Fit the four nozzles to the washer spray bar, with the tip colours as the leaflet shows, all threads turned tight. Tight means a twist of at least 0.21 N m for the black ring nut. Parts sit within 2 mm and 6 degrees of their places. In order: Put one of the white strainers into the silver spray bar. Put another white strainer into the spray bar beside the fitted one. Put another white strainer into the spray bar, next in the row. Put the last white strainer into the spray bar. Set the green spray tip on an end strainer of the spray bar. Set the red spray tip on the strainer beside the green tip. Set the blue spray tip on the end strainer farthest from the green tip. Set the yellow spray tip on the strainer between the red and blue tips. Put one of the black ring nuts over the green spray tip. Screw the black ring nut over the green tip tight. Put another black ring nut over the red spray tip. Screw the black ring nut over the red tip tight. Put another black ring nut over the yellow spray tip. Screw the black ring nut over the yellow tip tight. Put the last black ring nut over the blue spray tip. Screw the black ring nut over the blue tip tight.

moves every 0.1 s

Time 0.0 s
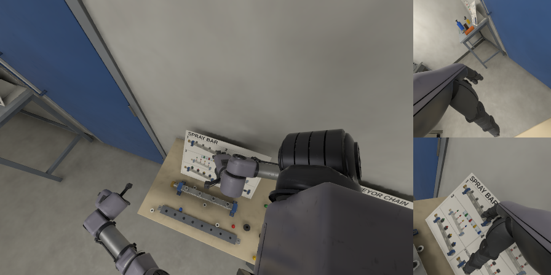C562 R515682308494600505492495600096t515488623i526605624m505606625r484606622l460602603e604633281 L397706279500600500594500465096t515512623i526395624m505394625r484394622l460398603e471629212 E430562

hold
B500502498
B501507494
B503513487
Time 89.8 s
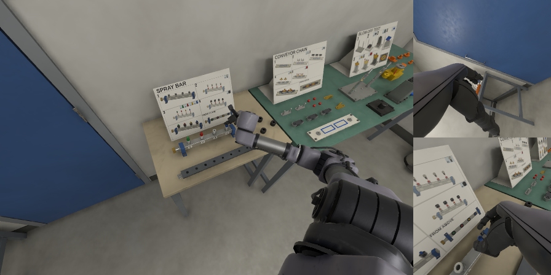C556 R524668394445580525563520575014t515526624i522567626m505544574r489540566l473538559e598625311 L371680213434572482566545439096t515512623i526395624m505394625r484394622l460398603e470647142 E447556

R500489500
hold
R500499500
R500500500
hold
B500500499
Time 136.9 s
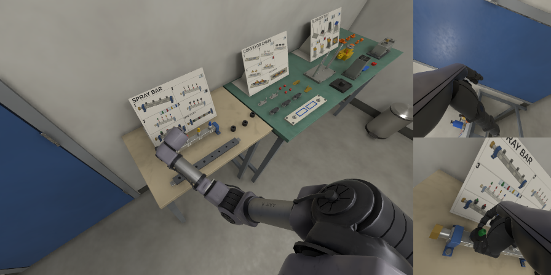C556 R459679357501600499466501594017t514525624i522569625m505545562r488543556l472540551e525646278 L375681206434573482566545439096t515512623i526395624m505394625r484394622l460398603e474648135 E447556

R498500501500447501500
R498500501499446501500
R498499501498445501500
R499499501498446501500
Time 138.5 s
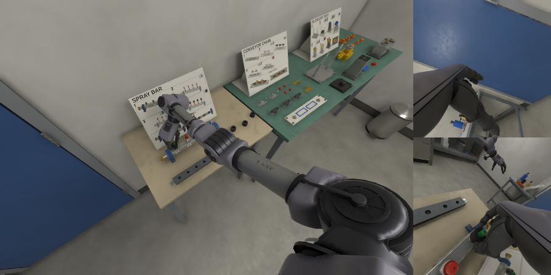C556 R458679357500600500446500416018t514523624i522568625m505545564r488542558l473539552e511612315 L375681206434572481566545439096t515512623i526395624m505394625r484394622l460398603e474648135 E447556

R500500500500511500500t501505500i500496500
R501501500500518500500t501500500r500499507
R501501501500527500500t501501500i500501500l500500502
R501501501500539500500t502515496i499488496m500500499r500500499l500500499
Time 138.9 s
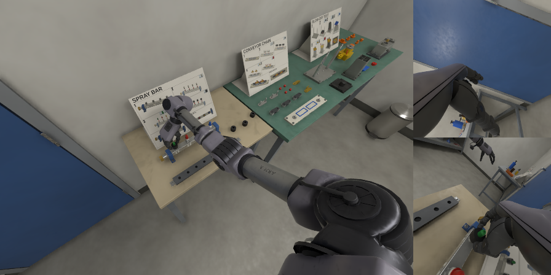C556 R458679357501600500426501433016t515524625i522566626m505543574r489540566l473538560e519624311 L375681206434573481566545439096t515512623i526395624m505394625r484394622l460398603e474648135 E447556

R501500500500550501500t503529491i498475490m500500497r500500497l500500497
R502500500500555501500t505537484i497466483
R501500500500557501500t506536485m500500497r500500497l500500498
R500500500500558501500t508535485i497466483m500500497r500500497l500500498
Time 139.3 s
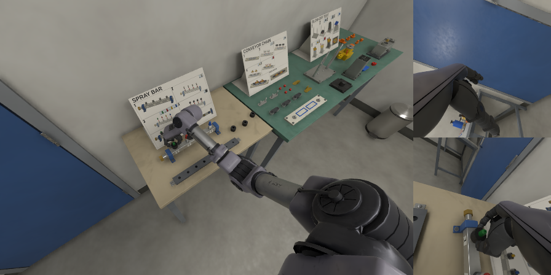C556 R459679357501600499400501503011t510528623i522565625m505543571r489540563l473538557e534640299 L375681206434573481566545439096t515512623i526395624m505394625r484394622l460398603e474648135 E447556

R501500500501558500500t510535485m500500497l500500498
R501500500501557500500t511534486m500500497r500500497l500500498
R501500500501555499500t511533487i497468485m500500497r500501497l500500498
R501499500501546499500t511532487i497469485m500500497l500501498
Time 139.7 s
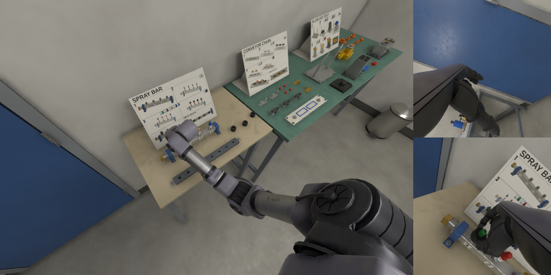C556 R459679357499600498435501576011t510529623i522565625m505544567r489540559l473538554e530647282 L375681206434572481566545439096t515512623i526395624m505394625r484394622l460398603e474648135 E447556

R500499500502537499500t511530488i498470486m500500497r500501498l500501498
R500500500501531499500t510529489i498471487m500500497r500501498l500501498
R500500499501530499500m500501498l500501498
R500500499500530499500t508529489r500501499
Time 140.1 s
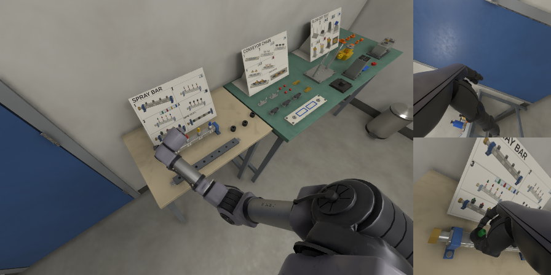C556 R459679357499600500480500598011t513528624i522565625m505544564r488542556l472539552e522645277 L375681206434572481566545439096t515512623i526395624m505394625r484394622l460398603e474648135 E447556

R499500499500530499500
R499500499500530499500
R499500499500529499500m500501499r500501500l500501500
R499500499500530499500
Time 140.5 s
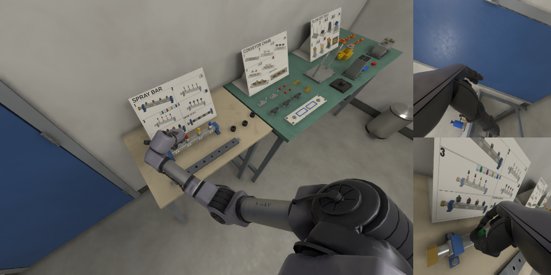C556 R459679357499600500518501598012t514528624i522565625m505545563r488542556l472540551e513640277 L375681206434572481566545439096t515512623i526395624m505394625r484394622l460398603e474648135 E447556

R499499499500530499500
R499499499500529499500
R499500500500529499500
R499500500499529499500
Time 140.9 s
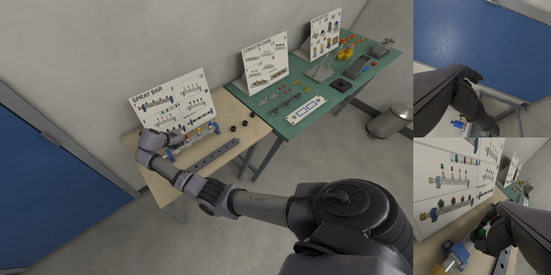C556 R459679356499600500559500581012t514528624i522565625m505545562r488543556l472540551e505632282 L375681206434572481566545439096t515512623i526395624m505394625r484394622l460398603e474648135 E447556

R499499499499529499500
R500499499500525500500
R500499500500520500500
R500499500500512500500
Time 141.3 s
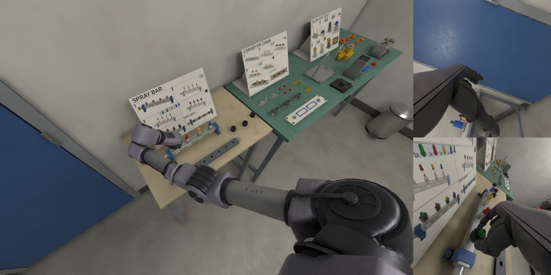C556 R459679356500600500587500549012t513528624i522565625m505545562r488543556l472540551e497622289 L375681206434572481566545439096t515512623i526395624m505394625r484394622l460398603e474648135 E447556

hold
hold
R500499500499497500500t506522493i498478492
R500499500499493499500t502508498i499492498
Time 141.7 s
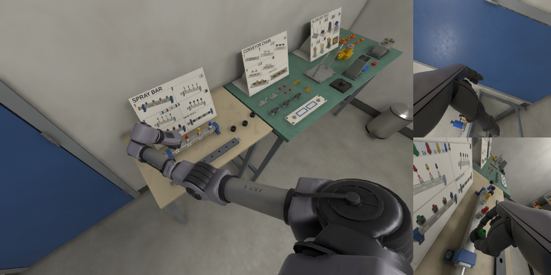C556 R459679356500600500589500546012t513528624i522565625m505545562r488543556l472540551e497621290 L375681206434572481566545439096t515512623i526395624m505394625r484394622l460398603e474648135 E447556

R500499500500483500500t499500500i500501500
R500500501500473500500t499500500
R501500501500463500500t499499500
R501501501500457500500i500500499
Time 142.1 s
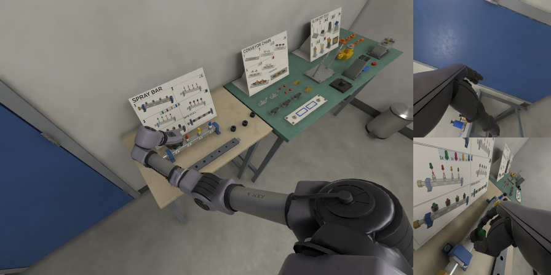C556 R459678357500600499564500577016t513525624i522568625m505545562r488543556l472540551e504631283 L375681206434573481566545439096t515512623i526395624m505394625r484394622l460398603e474648135 E447556

R501501500500454501500t500498500i500502500
R501501501500453501500t500498499
R500500501500453501500i500502500
R500500501501453501500m500499502r500499501l500499501
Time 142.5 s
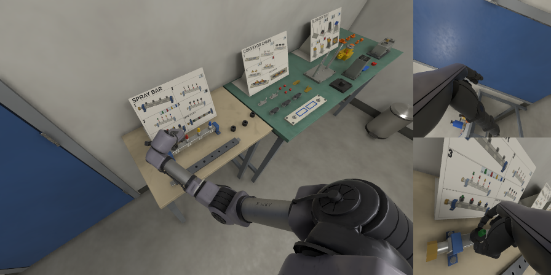C556 R459679357501600499501501600019t513524624i523570625m505545562r488543556l472540551e517643277 L375681206434573481566545439096t515512623i526395624m505394625r484394622l460398603e474648135 E447556

R499500501500452501500t501499500m500498506r500499505l500499504
R499501501500453501500i500499501m500498507r500497507l501497506
R499500502500458501500m500499507r500498507l501498506
R499500501500467501500t501500501i500499500m500500506r500499505
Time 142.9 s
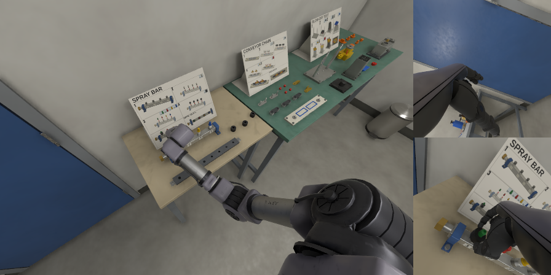C556 R459679357501600500439500579019t514523624i523570626m505543569r489540563l473538557e528647281 L375681206434573482566545439096t515512623i526395624m505394625r484394622l460398603e474648135 E447556

R499500500499481501500r500500503l500500502
hold
Rm500500501l500500501
Rm500500501
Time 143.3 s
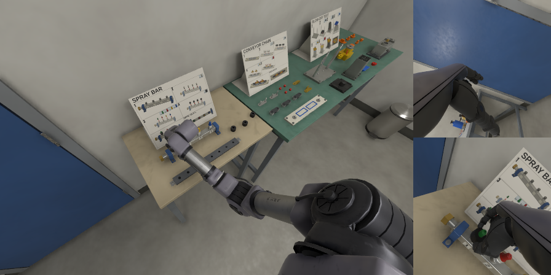C556 R459679357500600500426500568018t515523624i522569625m505543574r489540566l473538559e531647284 L375681206434572481566545439096t515512623i526395624m505394625r484394622l460398603e474648135 E447556

Rt500502500
R500500501500502500500t500505500i499496500
R500500500500503500500t500505500
R500500500500505500500t500501500
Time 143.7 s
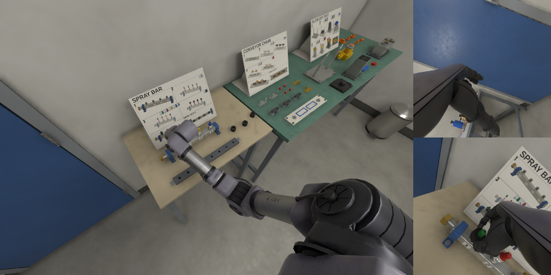C556 R459679357500600500429500570015t515525625i522567626m505543574r489540566l473538559e531647284 L375681206434572481566545439096t515512623i526395624m505394625r484394622l460398603e474648135 E447556

R500500500500507500500t501507499i500495499
R500500500500512500500t502521494i498482494m500500498r500500498l500500498
R500500499500517500500t504534487i497470487m500500497r500500497
R500500500500523500500t505537484i497466483m500500497l500500497
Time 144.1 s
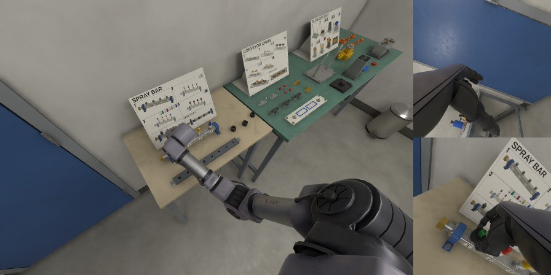C556 R459679357500600499445500583011t511528624i522565625m505543572r489540563l473538558e528647281 L375681206434572481566545439096t515512623i526395624m505394625r484394622l460398603e474648136 E447556

R500500500500528500500t507537484i497466483m500500497r500500497
R501499500501529499500t510536485m500500497r500500497l500500498
R502499500501529499500t512534486i497469485m500500497l500500498
R502499500500530499500t513531488i498471487m500500497r500500497l500500498
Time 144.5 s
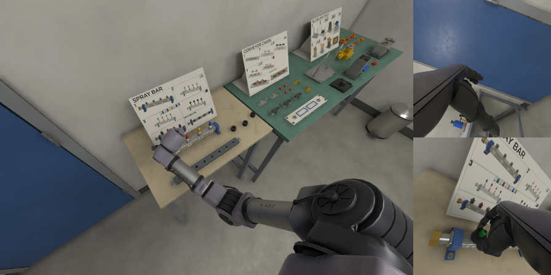C556 R459679357499600500485500599010t509529624i522565625m505543568r489540560l473538555e521645276 L375681206434572481566545439096t515512623i526395624m505394625r484394622l460398603e474648136 E447556

R502499500500530499500t513529489i498473488m500500497l500501498
R502500500500530499500t512527490i498474489m500500497r500501497l500501498
R501500500500530499500t511526491i498475490m500500497l500501498
R501500500500530500500t511525491i498476490r500501498l500501498
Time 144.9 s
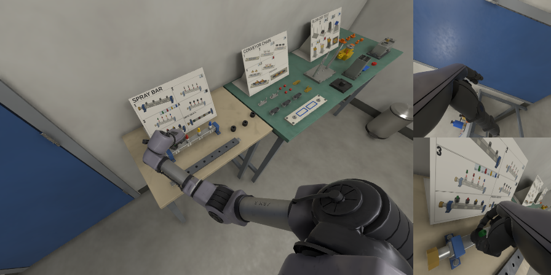C556 R458685356500600500528500596011t510528624i522565625m505544565r488541557l473539552e512646276 L373686206433572482565545439096t515512623i526395624m505394625r484394622l460398603e472654135 E447556

R501499499500529500500t512525492i498477491m500501498r500501499
R501499499500523500500t513524492r500501499l500501499
R500499499500515499500
R497499500500511500500i498478491m500501499r500501499l500501499
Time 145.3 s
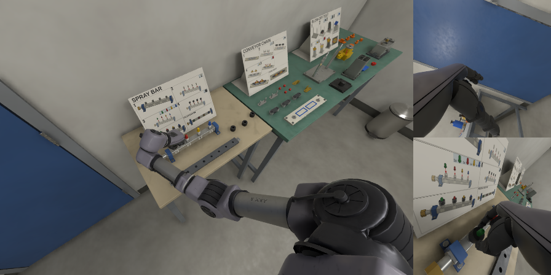C556 R460679356501600500555499583011t511529624i522564625m505544563r488542556l472540551e507635281 L375681206434572481566545439096t515512623i526395624m505394625r484394622l460398603e474648136 E447556

R497499501499510501500i498477491
R497499501499510501500t512525491i498476490
R497499501500510500500t513526491
R496499501500510501500
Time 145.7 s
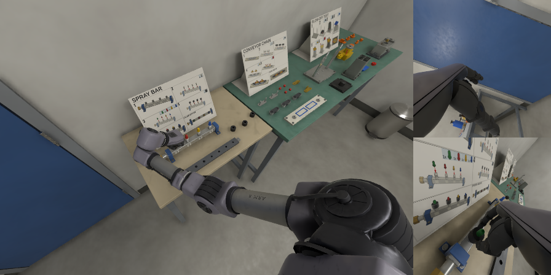C556 R460679356501600500567499574010t510529624i522564625m505545562r488543555l472540550e504632283 L375681206434572481566545439096t515512623i526395624m505394625r484394622l460398603e474648135 E447556

R496499501500510501500
R495498502500510501500
R495498502500510501500t514524492i498478491
R495498503500510501500
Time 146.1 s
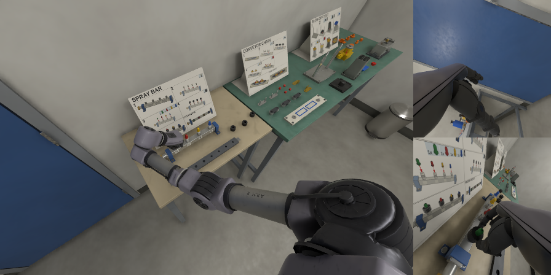C556 R461679356501600500577499564008t511531624i522563625m505545562r488543555l472540550e501628285 L375681206434573481566545439096t515512623i526395624m505394625r484394622l460398603e474648136 E447556

R494498503500511501500t514522492
R494498504500514502500
R494498504501516502500t515520493i498480492
R494498504501511501500
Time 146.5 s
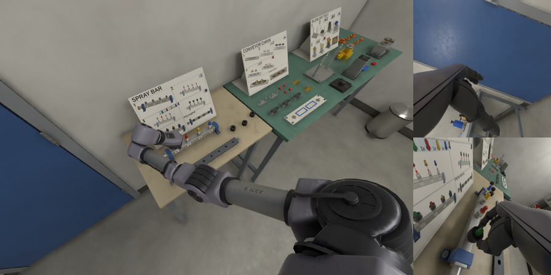C556 R460679355501600500588499547007t510532623i522563625m505545562r488543555l472540550e497622289 L375681206434572481566545439096t515512623i526395624m505394625r484394622l460398603e474648136 E447556

Rt507518494i498481493
hold
hold
R498498501500500500500
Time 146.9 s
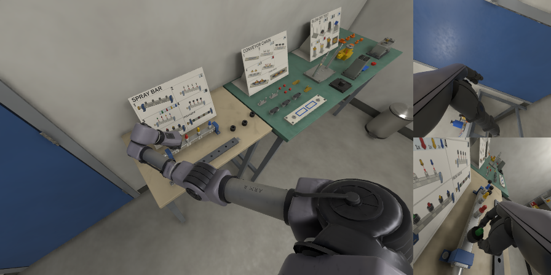C556 R460679355502600500589498545005t508534622i522563625m505545562r488543555l472540550e496620290 L375681206434573481566545439096t515512623i526395624m505394625r484394622l460398603e474648136 E447556

hold
Rt508517495i498481493
hold
R499499501500500500500
Rt507517494i498480492
